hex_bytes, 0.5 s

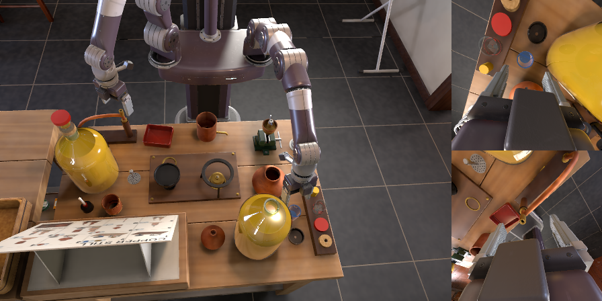R -333 909 714, 0 100 0, -87 0 49, 94. L 295 988 407, 8 97 -22, -93 0 -36, 73. Base. Camera 1813, 5 86 51, 100 -6 0

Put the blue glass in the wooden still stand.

7FD7FD7FE8008008000008977B39E481680C799391800800800
